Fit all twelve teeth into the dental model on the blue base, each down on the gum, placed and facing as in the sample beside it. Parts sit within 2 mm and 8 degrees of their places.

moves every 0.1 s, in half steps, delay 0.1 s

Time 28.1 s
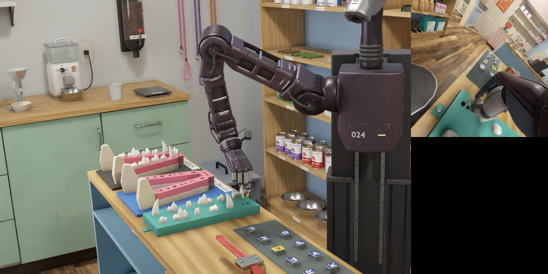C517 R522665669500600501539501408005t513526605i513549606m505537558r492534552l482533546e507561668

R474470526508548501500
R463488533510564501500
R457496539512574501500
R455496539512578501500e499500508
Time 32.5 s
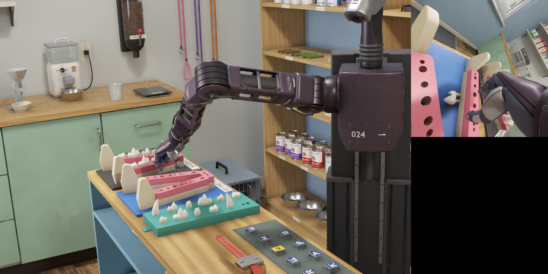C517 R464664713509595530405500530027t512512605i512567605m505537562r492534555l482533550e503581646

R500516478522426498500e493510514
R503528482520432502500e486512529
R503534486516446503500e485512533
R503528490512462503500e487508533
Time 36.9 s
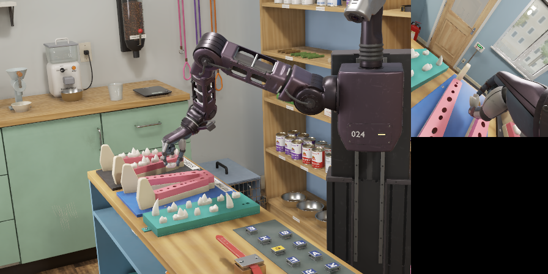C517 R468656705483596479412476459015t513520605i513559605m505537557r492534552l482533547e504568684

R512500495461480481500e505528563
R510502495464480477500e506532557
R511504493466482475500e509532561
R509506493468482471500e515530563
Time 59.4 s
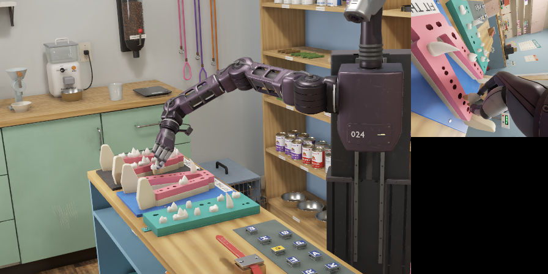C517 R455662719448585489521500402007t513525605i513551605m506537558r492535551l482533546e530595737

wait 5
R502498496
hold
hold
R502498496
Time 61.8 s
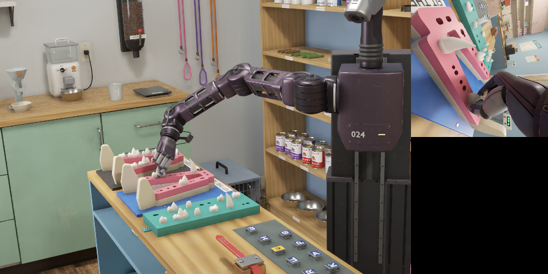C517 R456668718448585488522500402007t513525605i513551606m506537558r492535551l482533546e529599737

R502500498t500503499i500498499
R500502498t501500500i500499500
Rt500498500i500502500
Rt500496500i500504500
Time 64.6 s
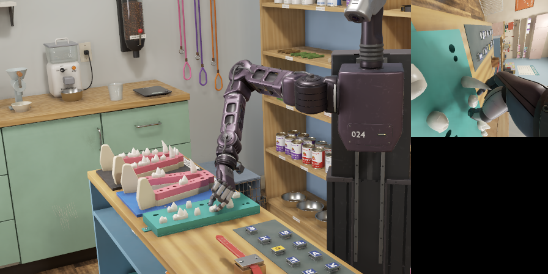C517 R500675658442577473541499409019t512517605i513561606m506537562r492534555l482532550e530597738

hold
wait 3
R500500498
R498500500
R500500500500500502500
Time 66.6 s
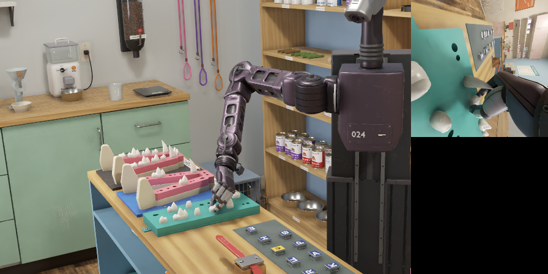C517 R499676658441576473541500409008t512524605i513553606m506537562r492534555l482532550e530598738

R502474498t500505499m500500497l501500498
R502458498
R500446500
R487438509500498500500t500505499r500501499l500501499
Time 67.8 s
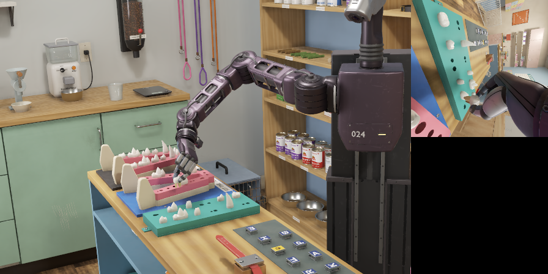C517 R471659678447577465554499416008t513524604i513552605m506537558r492534551l482534546e531590737

R449514534502492500500
R475514516
R492508503
R500504498
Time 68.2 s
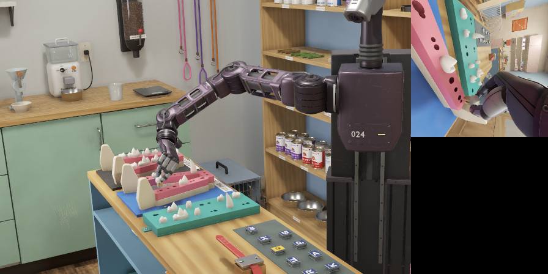C517 R459662686449577461559499419008t513524604i513552605m506537558r492534551l482534546e523597733

hold
hold
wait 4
R504498496
hold
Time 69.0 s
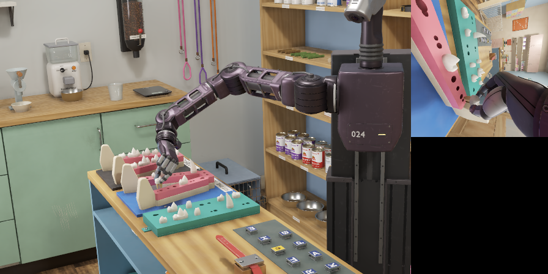C517 R459662687448577462559500419008t513524604i513552605m506537558r492534551l482534546e523597732

hold
hold
R502504496
R502510496
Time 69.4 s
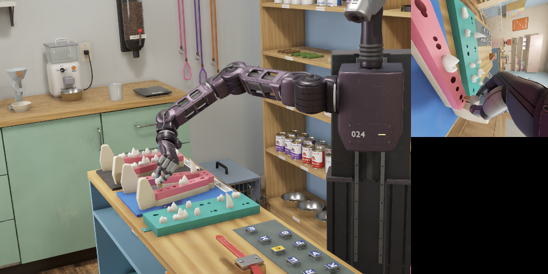C517 R459662686448577462559500419008t513524604i513552605m506537558r492534551l482534546e523597733

R500516496
R500518496
R502522496
R502522498
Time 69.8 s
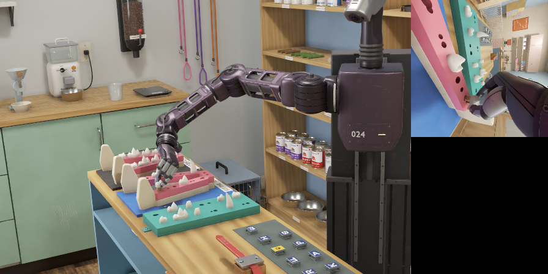C517 R459666686448577462559500419008t513524604i513552605m506537558r492534551l482534546e523599732

R502516498
hold
hold
hold
R502500498t500503499i500498499
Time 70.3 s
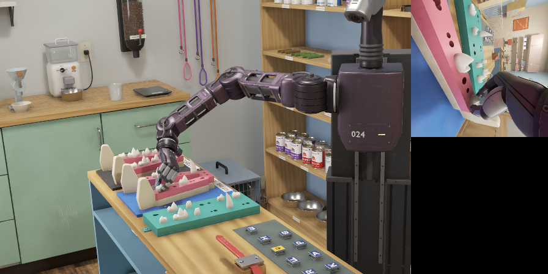C517 R459669686448577462559500419008t512524604i513552605m506537558r492534551l482534546e522600732

R502502498t501500500i500499500
Rt500498500i500502500
Rt500496500i500504500
Rt500492500i500509500m500500501r500500501l500500501
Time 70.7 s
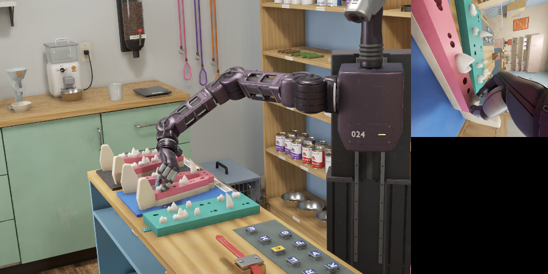C517 R459669686448577462559500419009t513523604i513553606m506537558r492534551l482534546e522601732

R502496496t500495500m500500502r500500502l500499502
R502486496i500505500
R502472494m500500503r500500502l500499502
R507458485r500500502
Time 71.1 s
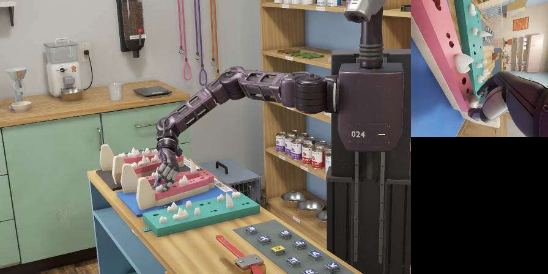C517 R459668686449577462559500419020t512517605i513562606m506537559r492534553l482533548e522600732

R515452467500504500500m499500502l500500501
R527462438500510502500l500500501e513470509
R539476411500514502500e510472505
R546490391500516500500m500500501
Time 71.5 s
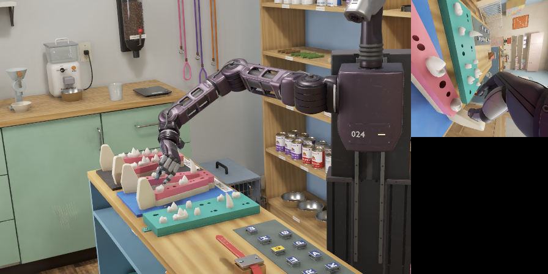C517 R461660680447577464557500418020t512517605i513562606m505537562r492534555l482533549e524594733

R551498384500516500500
R551504386498516500500
R546512395498516500500
R534532420500512500500
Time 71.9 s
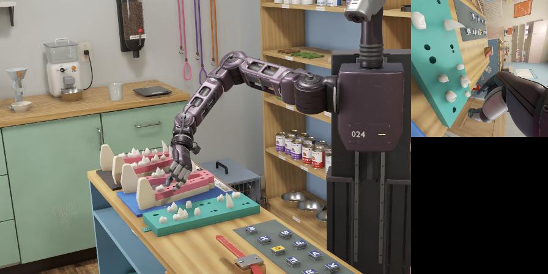C517 R471659659443577470547500412020t512517605i513562606m505537562r492534555l482533550e522588730

R524554448500508500500
R512564473
R505560488
R502546498
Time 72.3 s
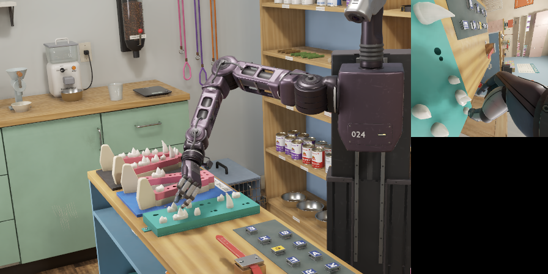C517 R476669647442577473541500409020t512517605i513562606m505537562r492534555l482533550e516592725

R502532498
R502518498
hold
hold
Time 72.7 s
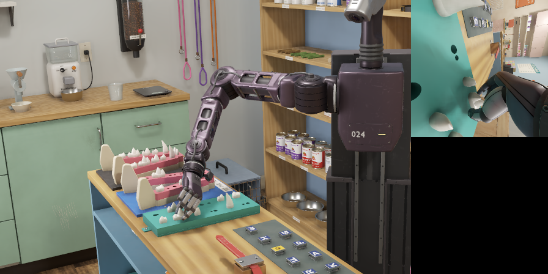C517 R476675647442577473541500409020t512517605i513562606m505537562r492534555l482533550e515599725

hold
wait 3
R500500500
hold
hold
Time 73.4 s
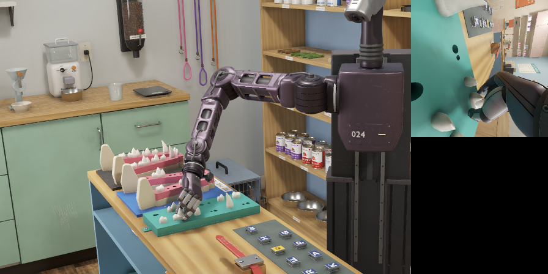C517 R476676647442577473541500409020t512517605i513562606m505537562r492534555l482533550e515599725

hold
R502498498t500505500i499495500
hold
Rt500505500i500494500
Rt500505500i500494500
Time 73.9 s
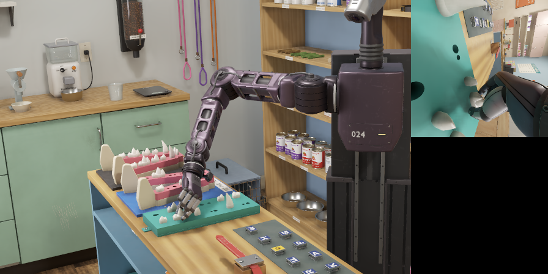C517 R476676648442577473541500409014t513521605i512558606m505537562r492534555l482533550e515599725

Rt500504500i501494500
Rt500504500i501494500
Rt500504500i501493500
Rt500502500i500498500
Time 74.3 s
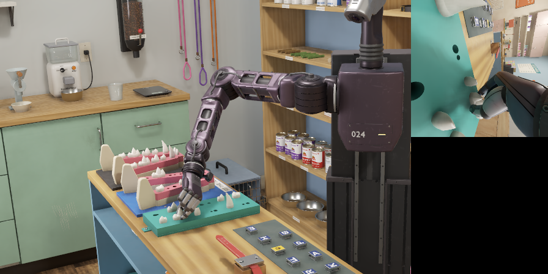C517 R476676648442577473541500409007t513525605i513553606m505537562r492534555l482533550e515599725

Rt500504499i500494498m500500499
Rm500500497r500500498l501501498
R500498498t500507498i501492498
R500488498m500500497r500500498
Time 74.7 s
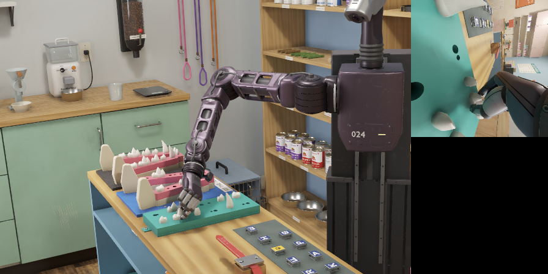C517 R476676647442577473542500409007t513525605i513551606m505537561r492534554l482533549e515599725

R502474500m500500497r500500498l500500498
R502458500
R502446502
R499436514
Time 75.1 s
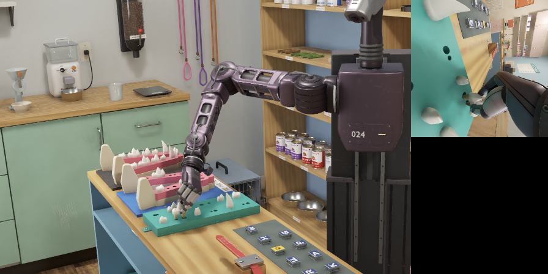C517 R475670648442577473541500409006t512525605i513551606m505537558r492534552l482533547e515595725

R495436534500496500500
R489452567500490500500
R482472599500486500500
R479490623500484502500e558528553
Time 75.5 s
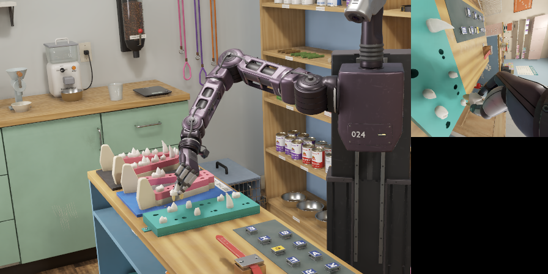C517 R474660654443577472544500410006t512525605i513551606m505537558r492534552l482533546e521586729

R478498633500482502500
R478506631500484500500
R481510617500484498500
R485514585500488500500
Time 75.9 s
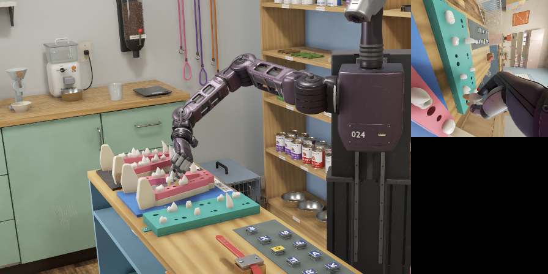C517 R469659683446576464555499416006t512525605i513551606m505537558r492534552l482533546e531591738

R490514555502492500500
R496512528
R499508508
hold
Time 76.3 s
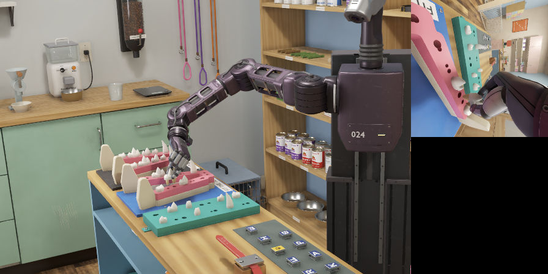C517 R468662693448576462559500419006t512525605i513551606m505537558r492534552l482533546e532595739

R500502496
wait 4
R502498496
hold
R502498496
R502498496
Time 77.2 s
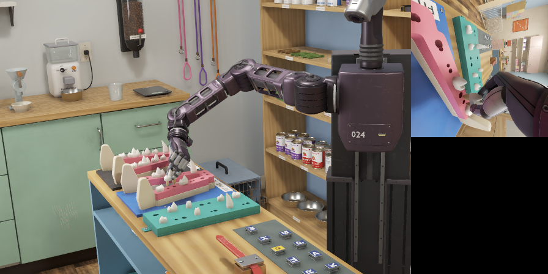C517 R467663693448577462559500419006t512525605i513551606m505537558r492534552l482533546e531596738

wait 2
R502500496
R504502494500498500500
R504504494
R502508496
R502514498
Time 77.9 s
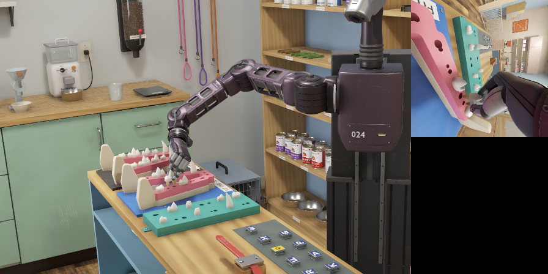C517 R468663692449577462560500420006t512525605i513551606m505537558r492534552l482533546e531596738

R502518498
R502522498
R500522498
R500516498
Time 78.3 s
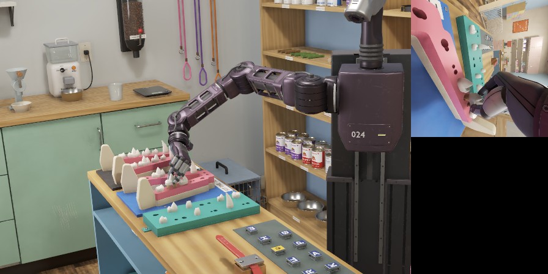C517 R468666692449577461560500420006t512525605i513551606m505537558r492534552l482533546e531598738

hold
hold
hold
R502500496t501503499i501496499
R502502496t501500500i500499500
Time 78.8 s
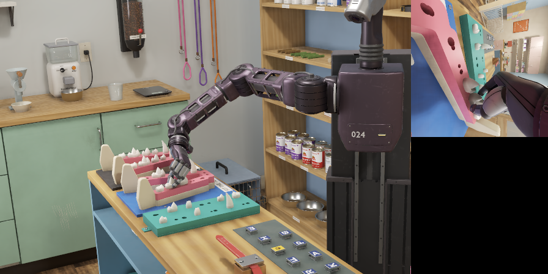C517 R468669692449577461560500420006t512525605i513551606m505537558r492534552l482533546e530600738

Rt500498500i500502500
Rt500496500i499505500
Rt500491500i500512499m500500501r500500501l500500501
R502496498i500510499m500500502r500500502
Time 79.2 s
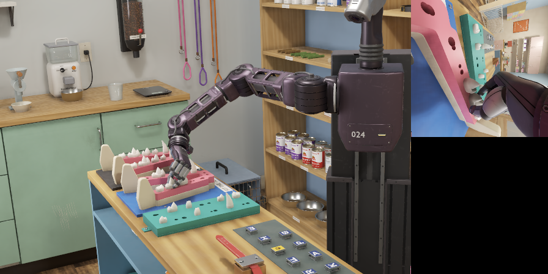C517 R468669692449577462560500420011t512522605i513554606m505537558r492534552l482533546e530600738

R502486498t500497500i500506499l500499502
R502472496t500501500i500501500m500500502r500500502l500499502
R501458482500504500500i500499500m500500503
R503450462500508500500r500500502l500500502
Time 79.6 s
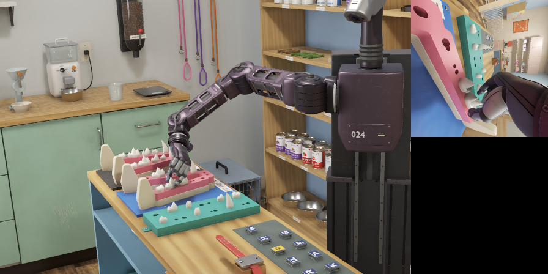C517 R468666692449577462560500420020t513517605i513562605m505537560r492534554l482532549e531598738

R505460428500514500500
R508478400500518500500m500500501
R507496382500522500500
R507508384500522500500
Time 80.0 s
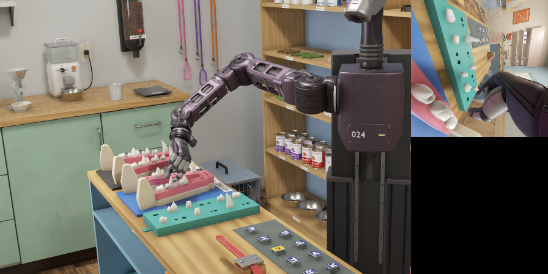C517 R469659678445577467551500414018t513518605i513561605m505537562r492534555l482533550e530591737

R505532408500518502500
R505556440500512502500
R504566470
R503562486
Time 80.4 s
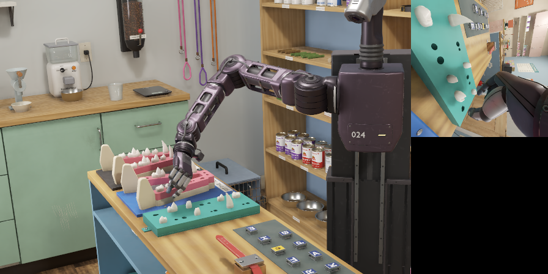C517 R469667662441577474541500409018t513518605i513561605m505537562r492534555l482533550e523591731

R502548496
R502532498
R502516498
R502506498
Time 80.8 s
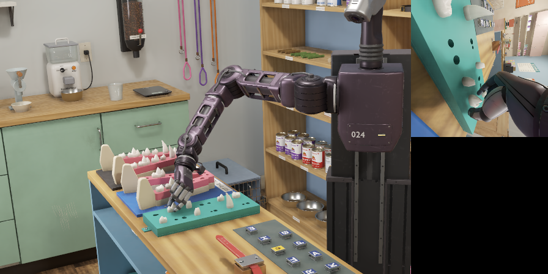C517 R469675661441576474541500409018t513518605i513561605m505537562r492534555l482533550e521599730

hold
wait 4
R500500500
hold
hold
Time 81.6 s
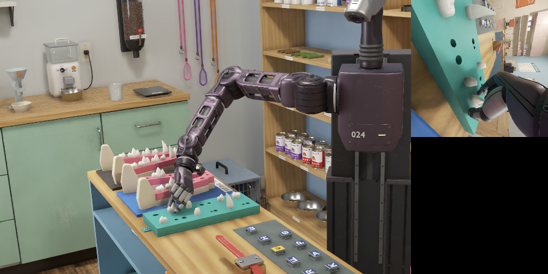C517 R469676662441577474541500409018t513518605i513561605m505537562r492534555l482533550e521600730

hold
Rt500506500i500495500
hold
Rt500506500
Rt500505500i500495500
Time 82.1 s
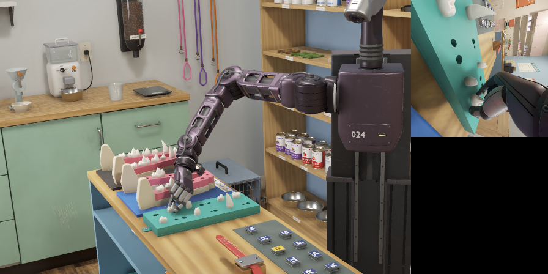C517 R469676662441577474541500409013t513522605i513558605m505537562r492534555l482533550e521600730

Rt500505500i500495500
Rt500505500i500495500
Rt500505500i500495500
Rt500502499i500499499
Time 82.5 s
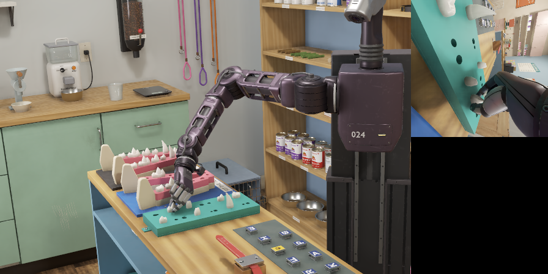C517 R469676662441577474541500409005t513527605i513553606m505537562r492534555l482533550e521600730

Rt500505498i500495498m500500499r500500499l501500499
Ri501495498m500500497r500500497l501500498
R502496498t500506499i501494499
R502486498m500500497l500500498
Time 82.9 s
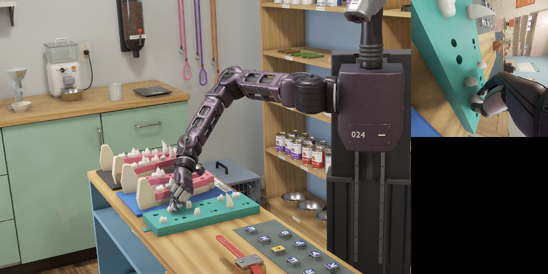C517 R469676662441577474541500409004t513528604i513552605m505537561r492534555l482533549e521600730

R502474498m500500498r500500498
R502458498m500500498l500501499e510476507
R502444500e513466509
R501428514500502500500e523452514
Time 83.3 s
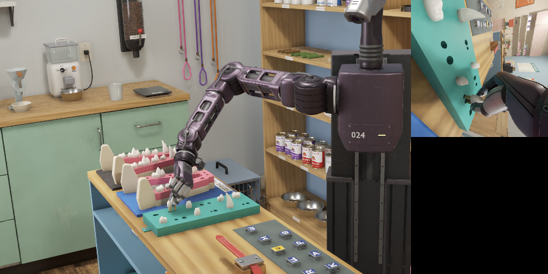C517 R469672662441577474541500409004t512528605i513552606m505537558r492534552l482533547e521597731

R499418534500504500500e531442516
R499422568500508500500
R499432598498510500500
R497458620498512500500
